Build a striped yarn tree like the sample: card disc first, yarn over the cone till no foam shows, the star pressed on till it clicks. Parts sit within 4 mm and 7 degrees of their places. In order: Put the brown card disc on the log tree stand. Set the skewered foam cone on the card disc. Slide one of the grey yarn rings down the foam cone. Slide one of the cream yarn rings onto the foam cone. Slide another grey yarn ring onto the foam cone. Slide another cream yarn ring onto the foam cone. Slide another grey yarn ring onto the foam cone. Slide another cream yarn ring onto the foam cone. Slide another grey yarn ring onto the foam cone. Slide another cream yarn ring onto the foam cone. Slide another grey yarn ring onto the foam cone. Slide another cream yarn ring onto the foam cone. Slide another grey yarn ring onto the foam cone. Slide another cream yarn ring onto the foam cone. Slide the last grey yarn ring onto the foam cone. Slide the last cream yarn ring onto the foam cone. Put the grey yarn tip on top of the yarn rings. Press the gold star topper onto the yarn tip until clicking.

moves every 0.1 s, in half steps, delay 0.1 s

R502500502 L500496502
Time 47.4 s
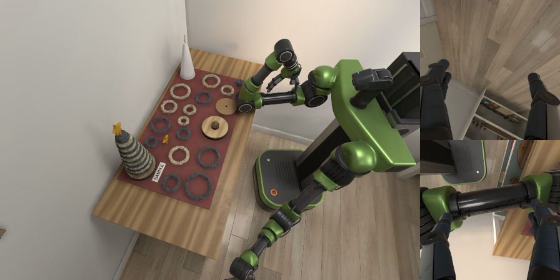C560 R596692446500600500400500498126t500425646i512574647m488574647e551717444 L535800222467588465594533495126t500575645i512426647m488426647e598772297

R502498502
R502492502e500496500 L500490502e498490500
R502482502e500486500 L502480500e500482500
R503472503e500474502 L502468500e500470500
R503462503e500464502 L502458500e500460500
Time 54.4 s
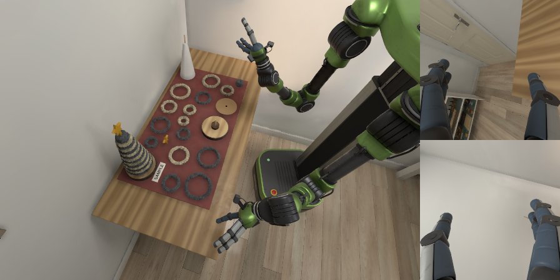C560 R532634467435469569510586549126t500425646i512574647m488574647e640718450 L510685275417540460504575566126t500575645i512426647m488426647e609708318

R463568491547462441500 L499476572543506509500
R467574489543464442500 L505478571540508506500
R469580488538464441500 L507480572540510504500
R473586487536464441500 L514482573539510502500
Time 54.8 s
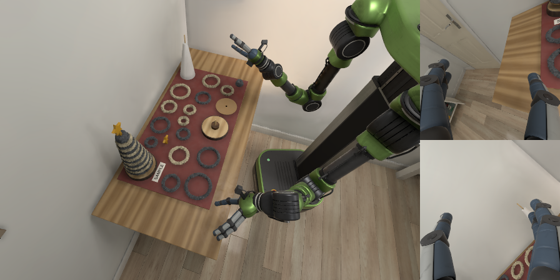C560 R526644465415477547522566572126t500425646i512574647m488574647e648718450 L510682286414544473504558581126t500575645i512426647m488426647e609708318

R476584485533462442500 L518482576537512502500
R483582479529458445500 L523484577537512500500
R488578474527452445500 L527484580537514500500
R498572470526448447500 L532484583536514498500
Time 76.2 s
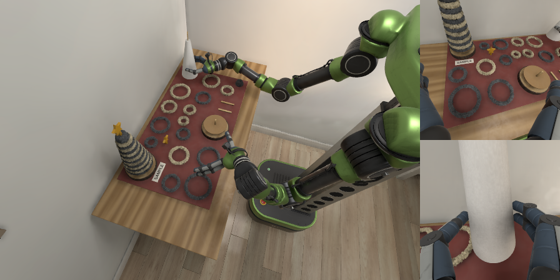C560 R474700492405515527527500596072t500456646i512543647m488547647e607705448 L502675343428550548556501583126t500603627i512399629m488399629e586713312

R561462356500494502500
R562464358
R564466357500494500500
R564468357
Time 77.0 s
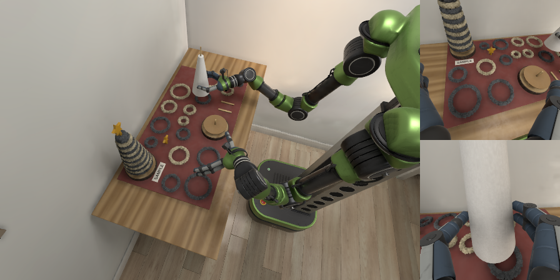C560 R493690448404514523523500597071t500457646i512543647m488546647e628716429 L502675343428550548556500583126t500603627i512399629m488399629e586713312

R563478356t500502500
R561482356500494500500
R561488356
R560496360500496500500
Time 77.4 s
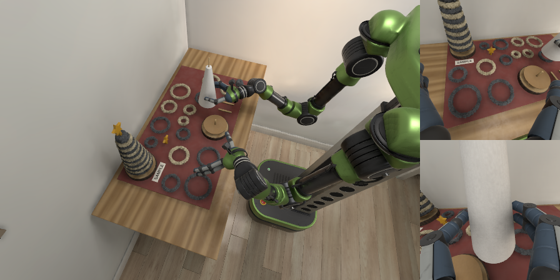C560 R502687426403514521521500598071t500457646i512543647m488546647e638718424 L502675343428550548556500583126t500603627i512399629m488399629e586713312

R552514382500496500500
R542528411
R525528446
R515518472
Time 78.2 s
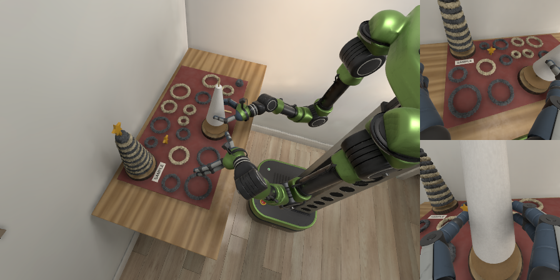C560 R511691406403514519519500598070t500457646i512543647m488546647e647718423 L502675343428550548556500583126t500603627i512399629m488399629e586713312

hold
hold
R503498503i500498500
hold
Rt500502500
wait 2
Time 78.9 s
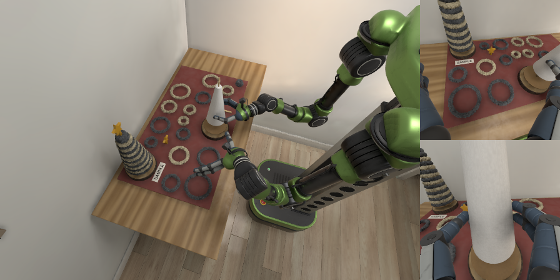C560 R511691406403514519519500598070t500457646i512542647m488546647e647718423 L502675343428550548556500583126t500603627i512399629m488399629e586713312

R502502500m500498500
R502506500
R502510500
R502510500
R502510500498500500500
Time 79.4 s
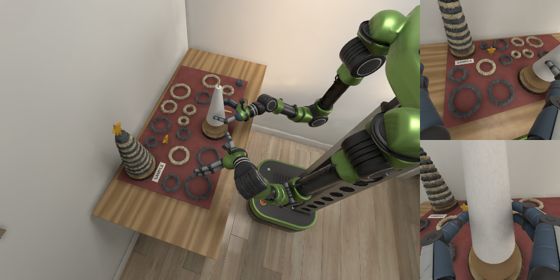C560 R511692406403514519519500598070t500457646i512542647m488546647e647718423 L502675343428550548556500583126t500603627i512399629m488399629e586713312

R502508500
R502508500
R502506500
R502506502
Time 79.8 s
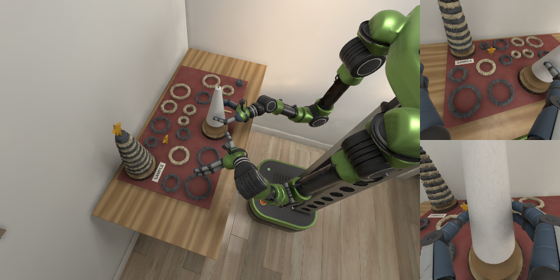C560 R511693406403514519519501598070t500457646i512542647m488546647e648718423 L502675343428550548556500583126t500603627i512399629m488399629e586713312

R502506502
R502506502
hold
hold
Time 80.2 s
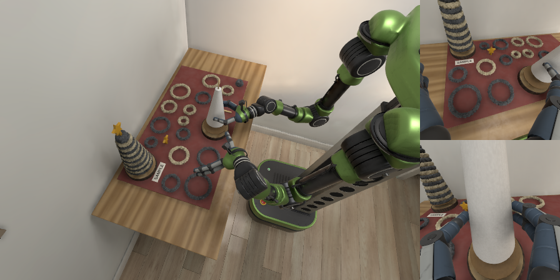C560 R511695406403515518519501598070t500457646i512542647m488545647e648718424 L502675343428550548556500583126t500603627i512399629m488399629e586713312

hold
R502502500 L502500500500498500500t500499501i500501501m500501501
R502520500 L502510498500490502500t500490506i500511506m500511506
R502538500 L499520496498478502500t500487509i500513509m500513509
R504548501 L498534492498466502500i500513508m500513508
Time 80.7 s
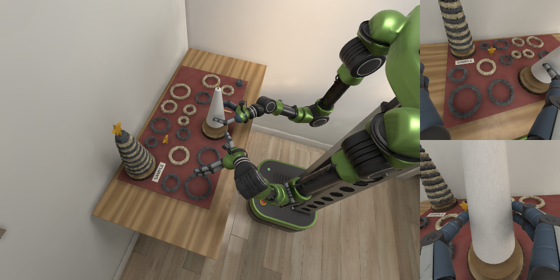C560 R511696406403514518519501598069t500457646i512542647m488545647e649718424 L502676342427550546554500584126t500598631i512404633m488404633e588714312

R504544501 L496544491498456502500t500490507i500511507m500511507
R504530501t500501500i500499500m500499500 L496552489499452504500i500507505m500507505
R502518500t500499500i500501500m500501500 L496554489499448504500t500494504i500505503m500505503
Rt500497500i500503500m500503500 L495554487497448505500t500499501i500499500m500499500
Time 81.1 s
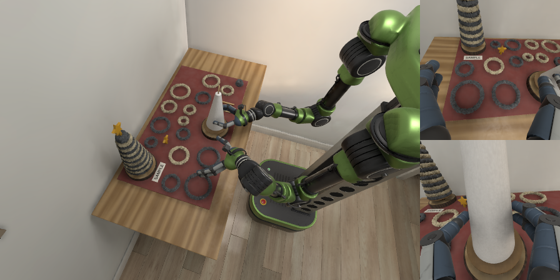C560 R511702406403514519519501598069t500457646i512542647m488545647e651718424 L500682341418549529534501594126t500586639i512416641m488416641e601717316

Rt500496500i500504500m500504500 L495554487497446505500t500497502i500502501m500502501
Rt500492500i500507500m500506500 L495554487497446505500t500497502
Rt500491500i500508500m500507500 L493556487497446505500
Ri500507500m500504500 L493556485497446503500i500501500m500501500
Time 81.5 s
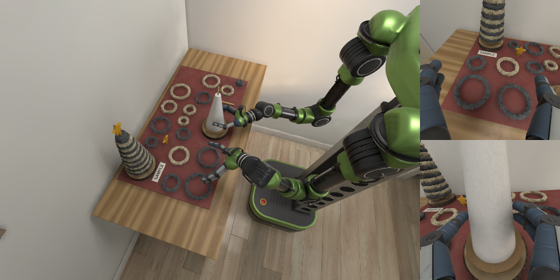C560 R511703406403514519519501598080t500451646i512547647m488550647e651718424 L499691338412548504506503600126t500583641i512418642m488418642e615718318

L491556486497446503500i500501501m500501501
L491554486497446503500
L491554486497448505500
L491556486497448505500
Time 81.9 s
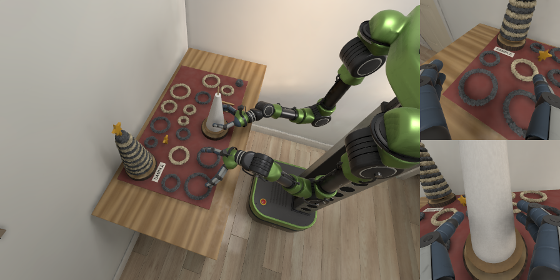C560 R511703406403514518519501598089t500446646i512553647m488553647e651718424 L497700335415547478477505597126t500582642i512419642m488419642e621718316

L490556484497448503500
L490554484497448503500
L489552486497448503500
L491546488497454503500
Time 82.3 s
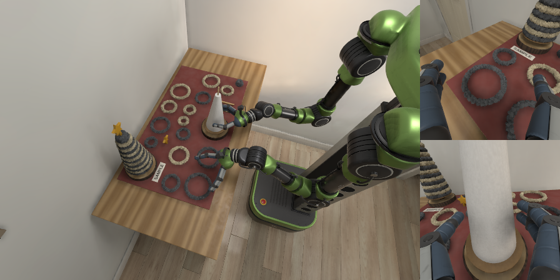C560 R511703406403515518519501598089t500446646i512553647m488553647e651718424 L495709332424546454451506587126t500582642i512419643m488419643e620718316

L494538489497462503500
L496524493496474501500
L499512496498486500500
hold
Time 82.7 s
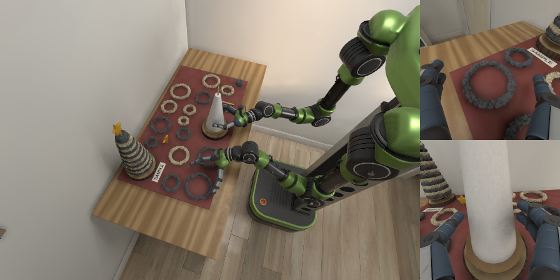C560 R511703406403515518519501598089t500446646i512553647m488553647e651718424 L494715330433544440436507577126t500582642i512419643m488419643e617718317

hold
hold
hold
R526486496 L495522497
R543468493500500498500t500495500i500505500m500505500 L490542494
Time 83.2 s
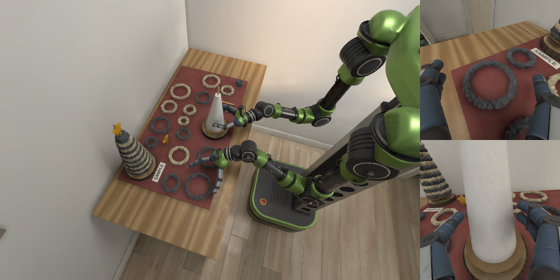C560 R511703406403514518519501598089t500446646i512553647m488553647e652718424 L494715330435544438434507575126t500582642i512419643m488419643e616718317

R541428493501500494500t500486500i500514500m500513500 L488558492
R522388497499500488500t500482500i500517500m500517500 L490558490
R495360505499500486500t500482498i500518498m500518498 L490550492
R477348515498502482500t500486497i500514497m500514497 L492542491t500495503i500505503m500505503
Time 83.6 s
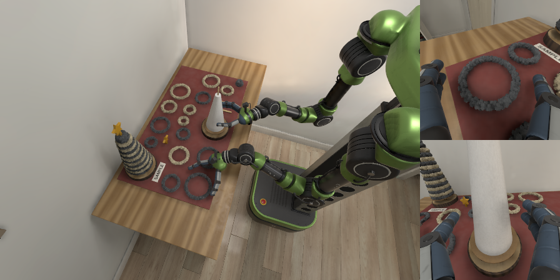C560 R516692405403518518518500598119t500431646i512567647m488567647e649718424 L492723329435544438434507575126t500582642i512419643m488419643e618718317

R464348522498502482500 L495526495t500488504i500513504m500513504
R457346528498502482500 L499514496t500487503i500513503m500513503
R450350535498502482500 L502506498t500490502i500511502m500511502
R442358543498502480500 Lt500499500i500506500m500501500
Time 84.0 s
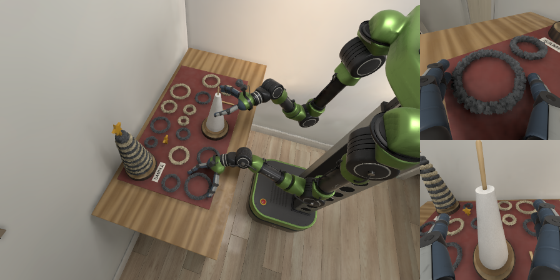C560 R510670408405527518519499598126t500421643i512578645m488578645e623715421 L491728328435544438434507575124t500572645i512431646m488429646e618718317

R431376562498500480500 Lt500497502i500501501m500505502
R421402578498500480500 Lt500493503i500502502m500508503
R417446598500500482500 Lt500489503i500504502m500511503
R415492610501500485500 L502496502
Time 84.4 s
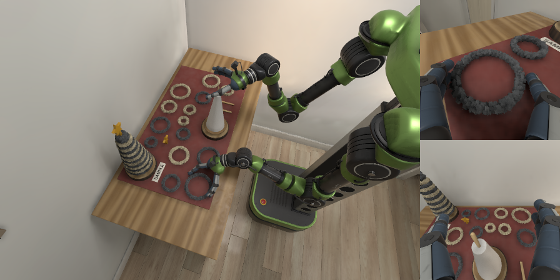C560 R499652417409537518519498598126t500420643i512578645m488578644e596703425 L491728328434544439434507575122t500571646i512434648m488429646e618718317

R422538613499498488500 L503472503m500512503
R429572609500498492500 L506442509500502500500i500502500
R438594601 L509406525500506500500t500493502m500513504
R444610594502498498500 L515384542500510500500m500514504
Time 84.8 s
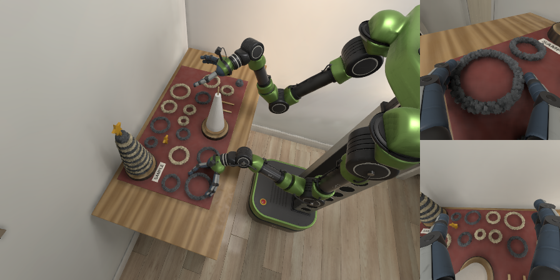C560 R486657433411543518518497598126t500420643i512578645m488578644e592700433 L491723329434544439435507575118t500568646i512439649m488428645e617718317

R449618589 L518372557500514500500
R451624584502498500500 L523370567500518500500
R454628581 L524372575500520500500
R456630579502500500500 L525374577500520500500
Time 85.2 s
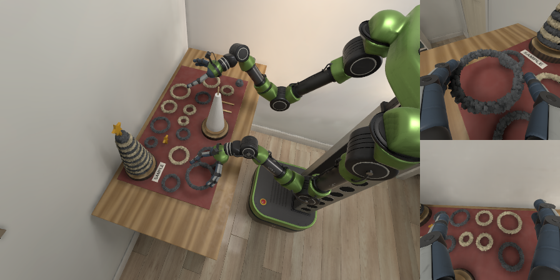C560 R478675447412544517517496598126t500420643i512578645m488578644e597702438 L494705337430544444440507580118t500568646i512439648m488428646e611718320

R457630577502498500500 L527374578500520500500
R457630575 L527374578500520500500
R457630575504498499500 L527374578500522500500
R458628572 L527374578500522500500
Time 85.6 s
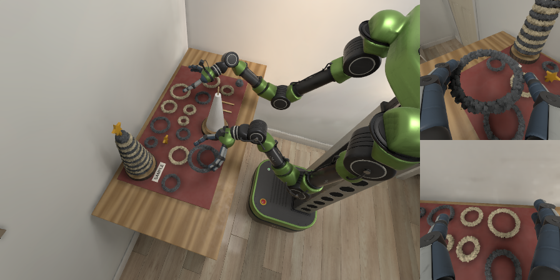C560 R470695459412544516516495599126t500420643i512578645m488578644e598702441 L497686350424544452449507586118t500568646i512439648m488428646e601717327

R465614565 L527374578500522498500
R473594553502498500500 L527376580500520498500
R483560536 L528378584502522500500
L529384588502522500500
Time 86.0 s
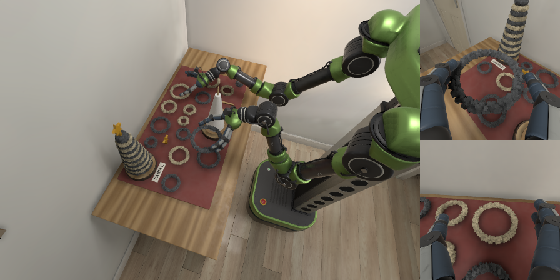C560 R464713469412544516515493599126t500420643i512578645m488578644e595700445 L501667362420544461460508591118t500568646i512439648m488428646e588711340

R499512506502500500500 L530388594502524500500
L532396600500524500500
L534410609500524500500
L536426619500526500500
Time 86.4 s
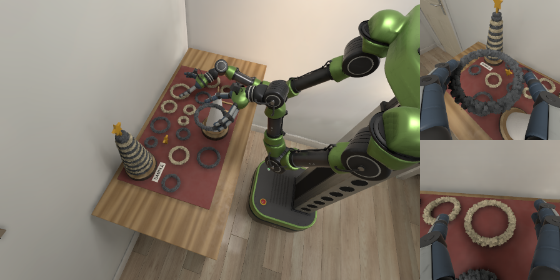C560 R463715470412544516515493599126t500420643i512578645m488578644e595699446 L505650377415545471471507595118t500568646i512439648m488428646e579702356

L537450627500526502500
L538474629500526502500t500494502m500515504
R502496498 L533498616500522502500
L526512595500518502500
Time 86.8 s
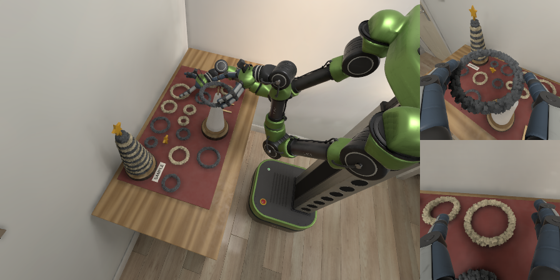C560 R463716471412544517515493599126t500420643i512578645m488578644e595699446 L510642397412544482484507598118t500569646i512439648m488428646e581697366

L517514560
L509510531500508500500
hold
hold
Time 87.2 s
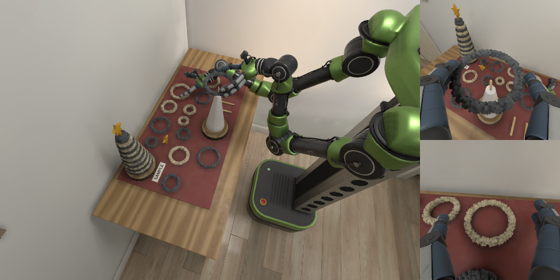C560 R463715471412544517515493599126t500420643i512578645m488578644e595699446 L512644408411544488490507599119t500570646i512439648m488429646e583697367

L502500498
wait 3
R501498496 L501498496
L501498494
hold
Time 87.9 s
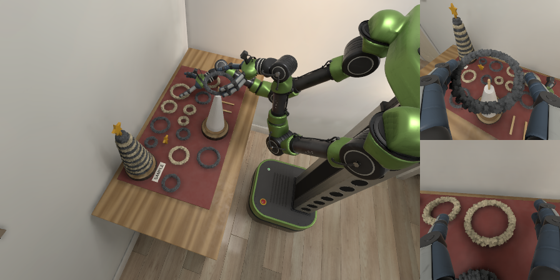C560 R463715470412544517515493599126t500420643i512578645m488578644e595699445 L512644408411544489491507599119t500570646i512439648m488429646e583697367

R499496496
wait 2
R502498498
hold
R500510498 L504512499500500502500
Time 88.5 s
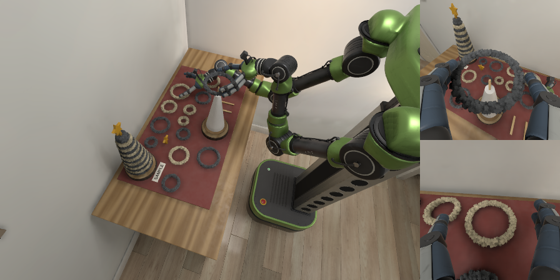C560 R463715470412544517515493599126t500420643i512578645m488578644e595699445 L512644407411544489491507599119t500570646i512439648m488429646e583697367

R494530499 L503538503
R488548501 L503572505498500502500
R484556499 L503604503
R484552499 L502628500
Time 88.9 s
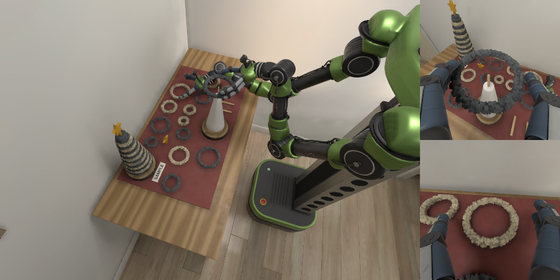C560 R461721470412544516515493599126t500420643i512578645m488578644e594698446 L512653408411543488491508599119t500570646i512439648m488429646e587702362

R487544499 L502640498
R492530500t500510502i500490502m500492502 L502646498
R496518499t500513502i500487502m500488502 L503648497
Rt500510502i500490502m500490502 L503650497
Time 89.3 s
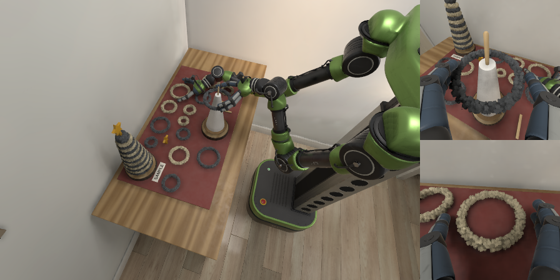C560 R460727471412544517515492599126t500428645i512570646m488572646e592697446 L512675408411543488491508599119t500570646i512439648m488429646e597711347

Rt500506500i500494500m500493500 L503650497
Rt500502501i500499501m500498501 L502646498
Rt500505502i500497501m500495502 L502640498
Rt500509503i500495502m500492503 L502628498
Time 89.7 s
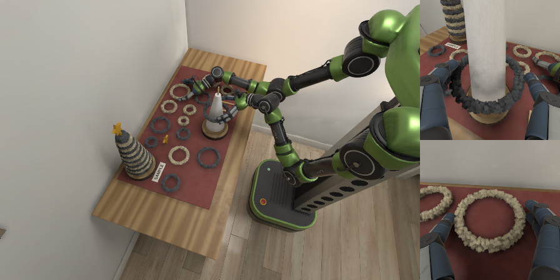C560 R459728471412544517515492599119t500432645i512565647m488569646e592697446 L512697408410543488491508599119t500570646i512439648m488429646e604716335

Rt500510502i500494501m500490502 L502612498
R503484497i500495501m500490503 L502588498
R505458495500502500500m500488503 L502566498
R513424485500504500500i500498500m500487503 L502544498t500497501m500507502
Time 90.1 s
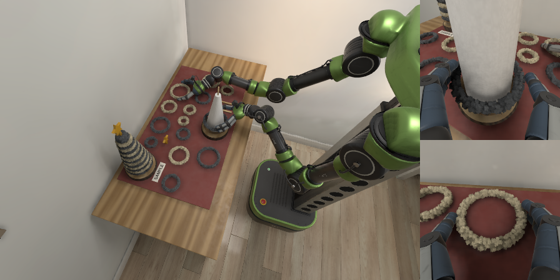C560 R460726471412544517515493599113t500435646i512560648m488570646e592697446 L512713408410543488491508599119t500570646i512439648m488429646e608717329

R524394470500506500500m500486503 L502524498t500499500m500500501
R537376455500508500500 L502512498t500501500i500498500m500498500
R547372443500512500500 Lt500503500i500497500m500498500
R554372437500514500500 L503502497t500504500i500495500m500497500
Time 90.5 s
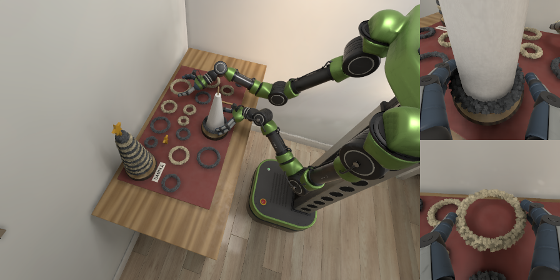C560 R464709465413544520519493598112t500434646i512558648m488570646e596701442 L512716408410543488491508599123t500571645i512437648m488426646e609717328

R557374431500514500500 L506500499t500508498i500489498m500494498
R559374430500514500500 L516488499500502500500t500510496i500484495m500492496
R559374430500514500500 L534466497500504500500t500508496i500486495
R559376430500514498500 L547450482502514498500i500491496m500497498
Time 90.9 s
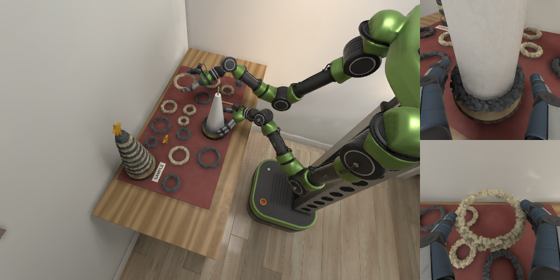C560 R473690455414545526526493596112t500434646i512558648m488570646e599704437 L514715408410543489491508599126t500581642i512423645m488419643e609718328

R559376432500514498500 L555444460502528498500i500495497
R559376430500514498500 L550450430501540496500
R558376428500514500500 L543460405499548496500
R560378426500516500500 L528472383499550496500t500494503i500506503m500506503
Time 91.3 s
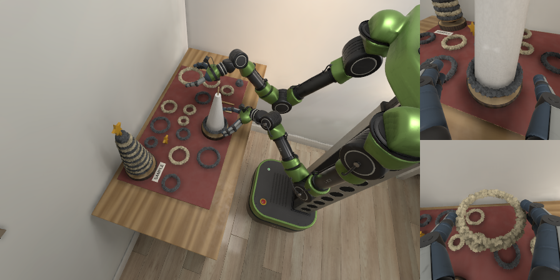C560 R482672445417545532533492594112t500434646i512558648m488570646e597703432 L522708400411545504509508599126t500583641i512418642m488418642e616718317

R561382423500516500500 L512482366500548498500i500505503
R564386419498516500500 L491496361500544498500i500505503
R567394414498516498500 L469508364502540502500t500499500i500501500m500501500
R572402409500516500500 L450522372503536503500t500496502i500503501m500503501
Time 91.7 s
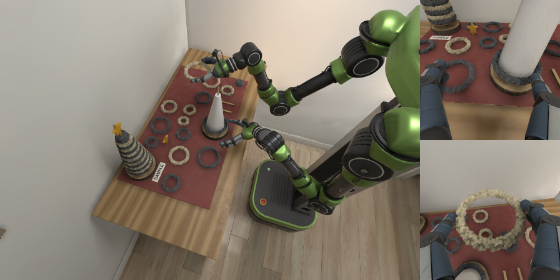C560 R491654433420545539540493591112t500434646i512558648m488570646e591699426 L521707380415547525533508594126t500577644i512423645m488424645e629717309

R575416400500516500500 L434534381503532505500t500501500i500501501m500499500
R577436391500518502500 L428540395503528505500t500500501m500501501
R580460385500518502500 L432540414503524505500
R576486388500516502500 L450530437503516503500
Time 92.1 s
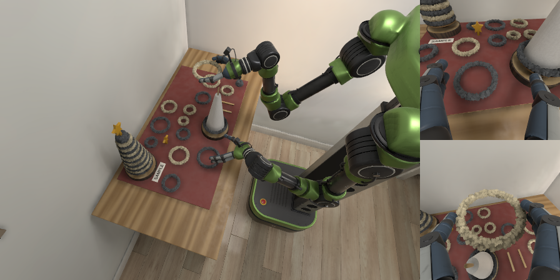C560 R503643417423545546548493587112t500434646i512558648m488570646e587696413 L511713364420545540548508588126t500577645i512424646m488424645e628718316

R567504402502514502500 L472518463
R550512428
R532510458500506502500
hold
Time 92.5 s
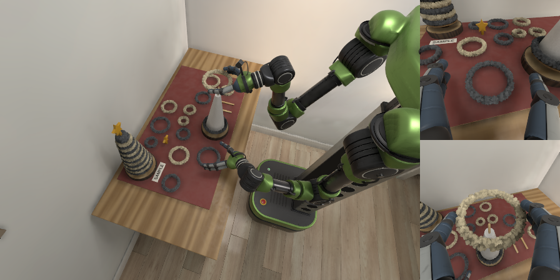C560 R511644404426544551553492584112t500434646i512558648m488570646e593698403 L508715359421544543551507586126t500577645i512424646m488425646e624718317

L500500502
R502500502500500500500
R502500502
hold
hold
